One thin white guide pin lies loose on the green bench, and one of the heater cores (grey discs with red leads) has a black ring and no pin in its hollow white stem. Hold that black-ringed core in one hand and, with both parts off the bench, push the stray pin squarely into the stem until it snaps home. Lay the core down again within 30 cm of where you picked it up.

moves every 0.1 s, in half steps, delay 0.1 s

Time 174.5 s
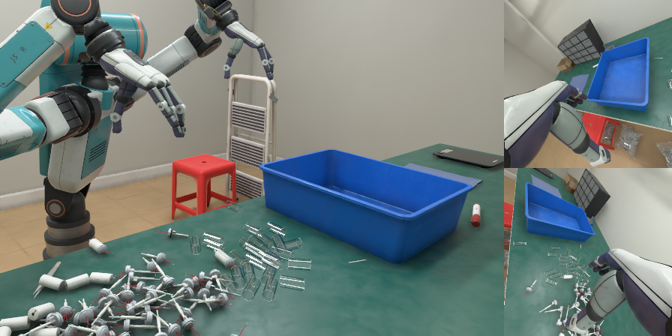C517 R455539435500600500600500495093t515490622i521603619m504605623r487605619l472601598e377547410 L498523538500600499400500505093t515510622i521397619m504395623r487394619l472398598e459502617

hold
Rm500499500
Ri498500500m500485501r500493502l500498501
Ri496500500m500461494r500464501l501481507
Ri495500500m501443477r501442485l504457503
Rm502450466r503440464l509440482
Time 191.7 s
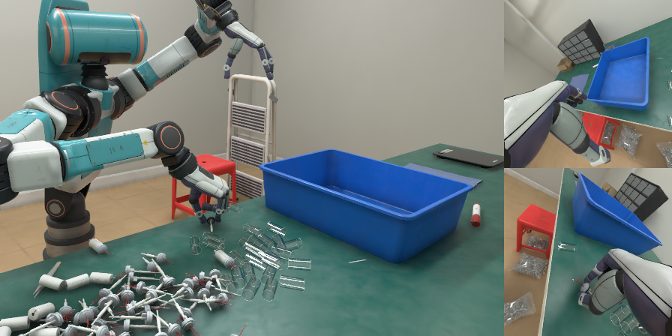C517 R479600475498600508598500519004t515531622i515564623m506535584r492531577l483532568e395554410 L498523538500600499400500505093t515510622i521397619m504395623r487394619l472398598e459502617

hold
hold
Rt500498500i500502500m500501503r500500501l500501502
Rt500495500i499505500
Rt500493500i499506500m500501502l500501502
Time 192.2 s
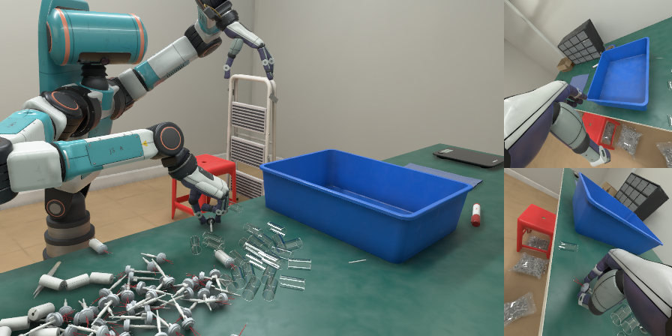C517 R479600475498600508598500519006t515530622i515565623m506536586r492531578l483532569e395554410 L498523538500600499400500505093t515510622i521397619m504395623r487394619l472398598e459502617

Ri500505500l500500502
hold
Rl500500501
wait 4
R500496500
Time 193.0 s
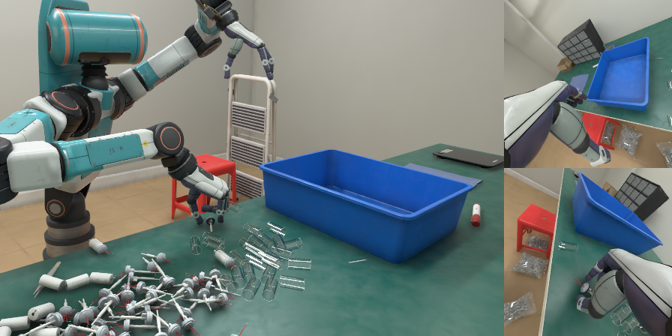C517 R479600475498600508598500519015t515524622i515571623m506536587r492531578l482532570e395554410 L498523538500600499400500505093t515510622i521397619m504395623r487394619l472398598e459502617

R500488500
R500474500
R498448501
R498426501
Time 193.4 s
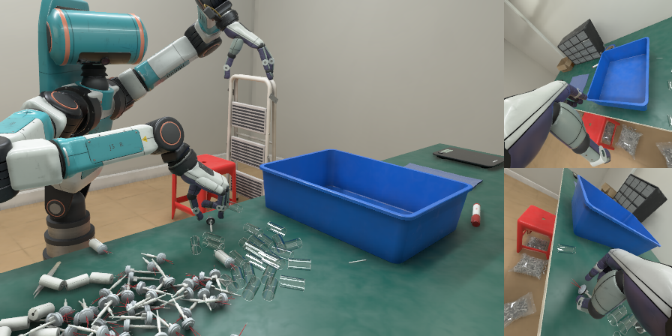C517 R479596475498600508598500519015t515524622i515571623m506536587r492531578l482532570e395553410 L498523538500600499400500505093t515510622i521397619m504395623r487394619l472398598e459502617

R500420500
R500426500
R500442500
R500460500
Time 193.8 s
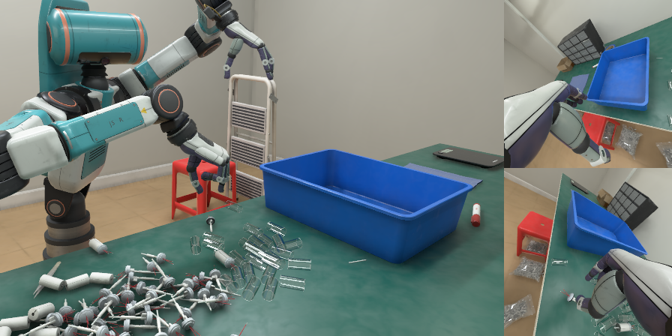C517 R479580475498600508598500519015t515524622i515571623m506536587r492531578l482532570e397552410 L498523538500600499400500505093t515510622i521397619m504395623r487394619l472398598e459502617

R500480500
hold
R498498501
hold
hold
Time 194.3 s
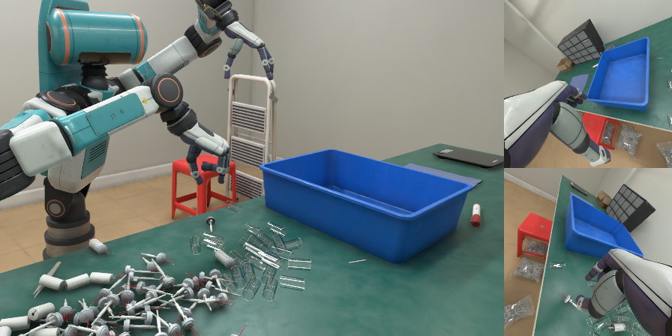C517 R479576475498600508598500520015t515524622i515571623m506536587r492531578l482532570e399552411 L498523538500600499400500505093t515510622i521397619m504395623r487394619l472398598e459502617

hold
Ri500502500
Rt500492502i499510501
Rt500480502i499521499
Rt500475501i500527496
Rt501477499i501522496
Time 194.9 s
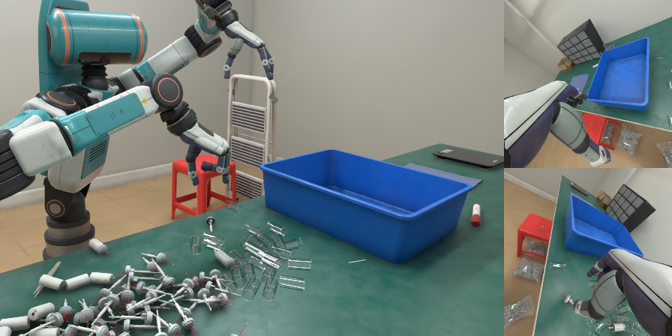C517 R479576475498600508598500520036t514511624i514586623m506536587r492531578l482532570e399552411 L498523538500600499400500505093t515510622i521397619m504395623r487394619l472398598e459502617

Rt501484498
hold
Rt500496499
hold
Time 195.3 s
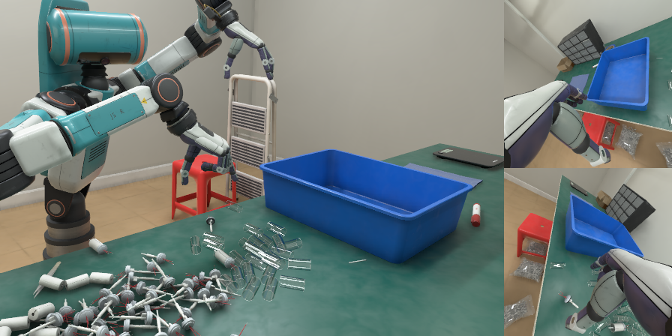C517 R479576475498600508598500520064t515490622i516603619m506536587r492531578l482532570e399552411 L498523538500600499400500505093t515510622i521397619m504395623r487394619l472398598e459502617

R507498496500504500500t500503500i500497501
R518498491500510500500t500507500i500494502
R531498482500518500500t500510500i500491503
R546498472498526501500t500510500i500490502
R557498467496532502500t500509497i500490497
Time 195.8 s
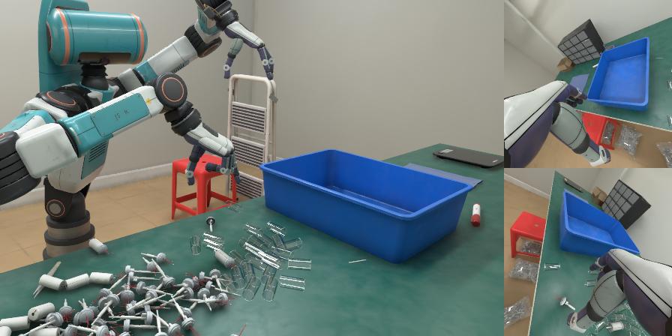C517 R483576473499600509599500512055t515497622i516597620m506536587r492531578l482532570e402553411 L498523538500600499400500505093t515510622i521397619m504395623r487394619l472398598e459502617

R563498466496536502500t500511490i500490491
R564498463498538501500t500510487i500490485
R564498463497538499500t501509488i501490487
R564496463496536500500t501508492i501490492e554506522
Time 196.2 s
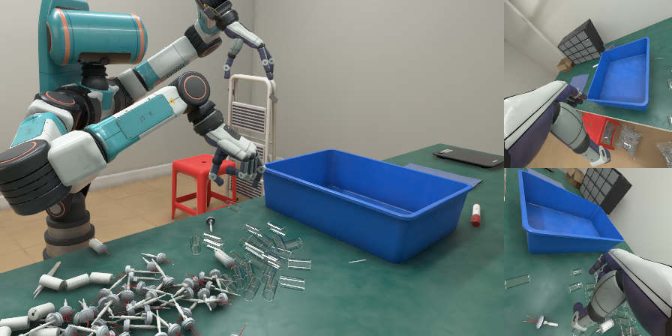C517 R494575467499600508599502490036t515509616i516585616m506536587r492531578l482532570e413557415 L498523538500600499400500505093t515510622i521397619m504395623r487394619l472398598e459502617

R565496465496536502500t501509495i501490497e555502524
R566496462496538500500t501510497i501490500
R566498462496538500500t501510498i502490499
R564498463497538499500t501511499i501495500
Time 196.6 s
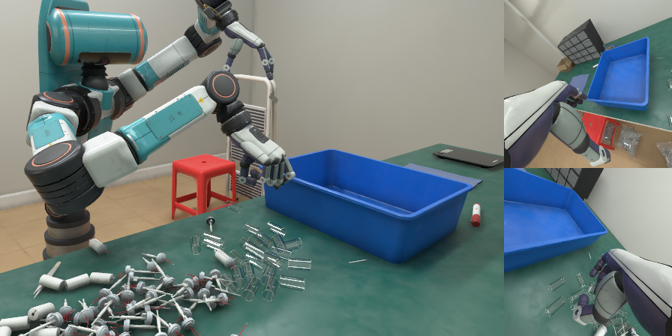C517 R509575458499600506593503463019t517520605i517572605m506536587r492531578l482532570e425558420 L498523538500600499400500505093t515510622i521397619m504395623r487394619l472398598e459502617

R564496463497538499500i500495499
R566496462496536502500t500499500i500498499
R567498464496536502500t500501498i502491496m500499497r500499497l500500498
R569498463496538500500t499497500i500498500m499500500r500500499l500500501
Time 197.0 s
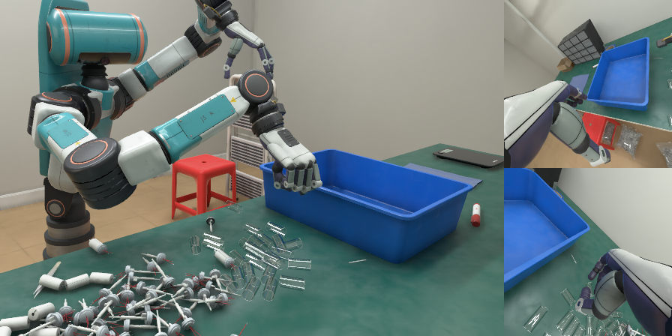C517 R525575449500600504576503435003t518532604i518564605m506536587r492531578l482532570e438558428 L498523538500600499400500505093t515510622i521397619m504395623r487394619l472398598e459502617

R570500461496538500500t500502500m500500501l500500501
R564510463497536499500i499501501
R557526467497536499500t501507497i501493496m500499497r500500497l501500498
R547542474496534500500t500501500i500501500m500501500r499500500l500500501
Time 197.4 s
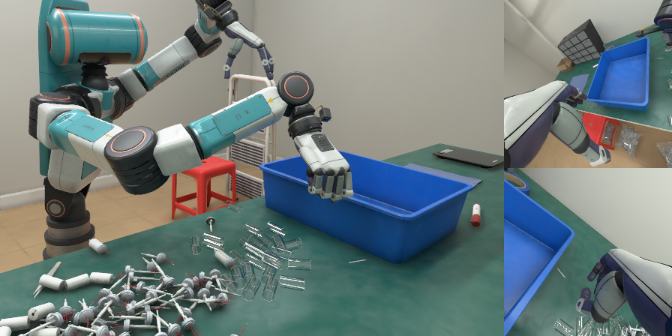C517 R539576441499600503555503417002t518532604i518561604m506536587r492531578l482532570e450555440 L498523538500600499400500505093t515510622i521397619m504395623r487394619l472398598e459502617

R533552481496528500500t500501501m500501501r500500501e530500543
R522552487496520497500
R515540490496516497500
R511526495497510499500
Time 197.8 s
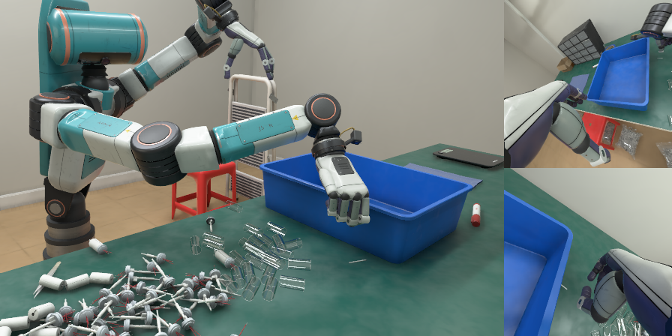C517 R547586436499600501537502407000t518534604i519561604m506537587r492531578l481532571e458555449 L498523538500600499400500505093t515510622i521397619m504395623r487394619l472398598e459502617

R504510498
hold
hold
R500500500
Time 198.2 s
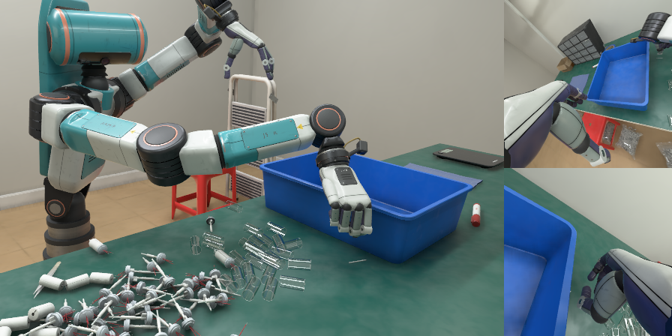C517 R549590435500600500532501405000t518534604i519562604m506537587r492531578l482532571e459556452 L498523538500600499400500505093t515510622i521397619m504395623r487394619l472398598e459502617

R500502500
R503508501
R504516503
R505524502503498501500
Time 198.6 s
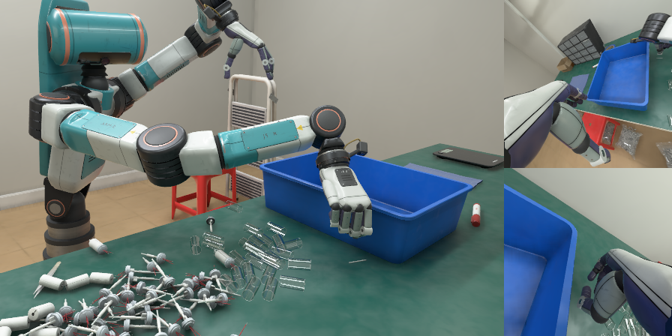C517 R549590435500600500532500405000t518534604i519562604m506537587r492531578l482532571e459557452 L498523538500600499400500505093t515510622i521397619m504395623r487394619l472398598e459502617

R507528501
R508530503
R506532504
R505532502
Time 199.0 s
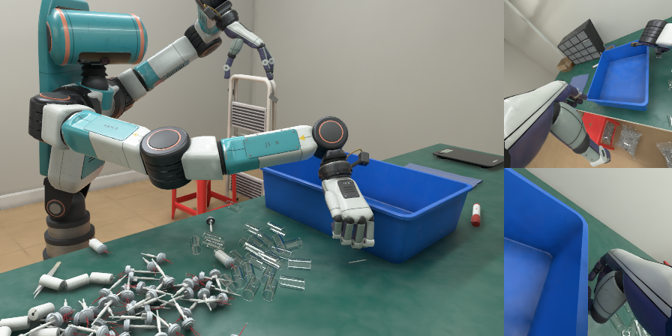C517 R551597436499600502533502406000t518534604i519562604m506537587r492531578l482532571e460559454 L498523538500600499400500505093t515510622i521397619m504395623r487394619l472398598e459502617

R503530501500498500500
R501526502
R500522500
R500516500
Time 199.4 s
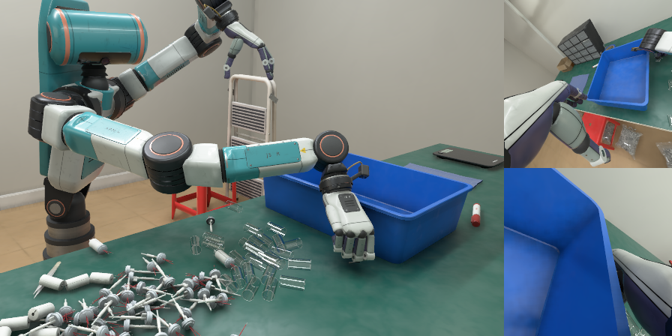C517 R552604436499600502534502406000t518534604i519562604m506537587r492531579l482532571e460562456 L498523538500600499400500505093t515510622i521397619m504395623r487394619l472398598e459502617

R500508500
hold
hold
Rt500504500i500498501
Rt499505500i500497500
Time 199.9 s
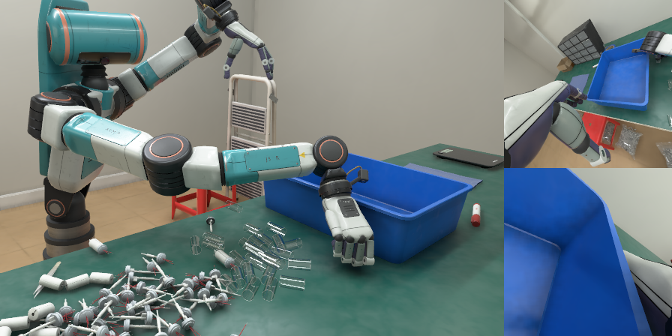C517 R552605436499600501534502406000t518534604i519561603m506537587r492531579l482532571e460563456 L498523538500600499400500505093t515510622i521397619m504395623r487394619l472398598e459502617

Rt500505500
Ri500496500
hold
Ri500496500
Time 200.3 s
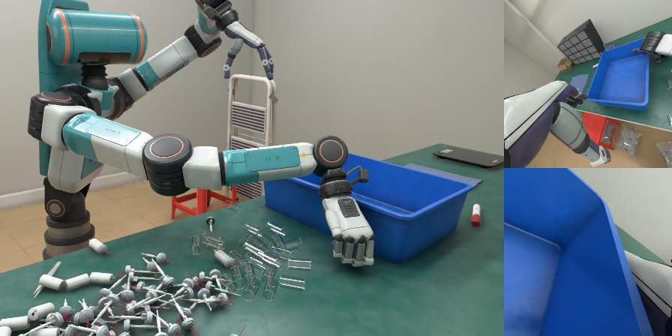C517 R552605436499600502534502406000t517539604i519558603m506537587r492531579l482532571e460563456 L498523538500600499400500505093t515510622i521397619m504395623r487394619l472398598e459502617

Rt500501501i501496500
Rt500502501
hold
Rt500502500
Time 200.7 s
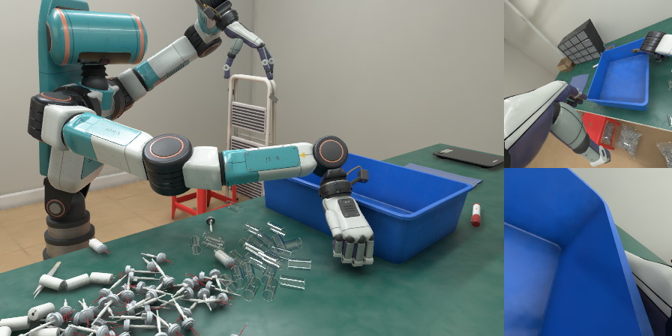C517 R552605436499600502534502406000t517541604i520553603m506537587r492531579l482532571e460563456 L498523538500600499400500505093t515510622i521397619m504395623r487394619l472398598e459502617

Rt500502500
Rt500502500
Rt500502500
Rt501504497i501494496m500499498r500500498l501500499
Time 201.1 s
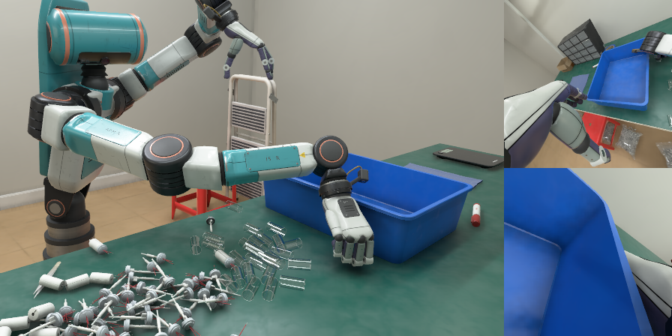C517 R552605436499600502534502406000t517541604i520553603m506537587r492531579l482532571e460563456 L498523538500600499400500505093t515510622i521397619m504395623r487394619l472398598e459502617

Rt502511492i502488491m500498496r500499496l502499497
Rt503516488i503484486m500498496l502499496
Rt502514490i502487489m500498496r500499496l502499496
Rt502511493i502489491m500498496r500499496l502499496
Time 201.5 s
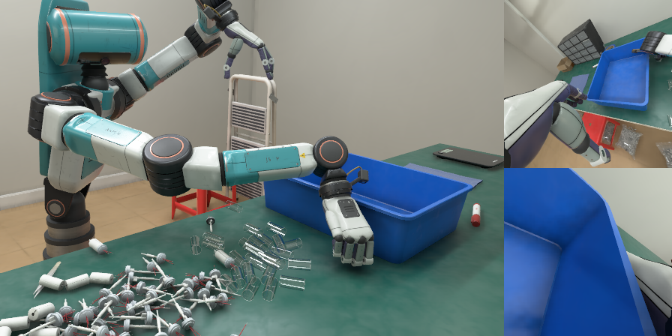C517 R552606436499600502534502406000t517542603i520552602m506535583r492530575l483531567e460563456 L498523538500600499400500505093t515510622i521397619m504395623r487394619l472398598e459502617

Rt502508495i502491494m500498496r500499496l501500496
Rt501505497i501494496m500499496r500499496
Rt501502499i501497498l500501499
Rm500501500r500500499l500501502
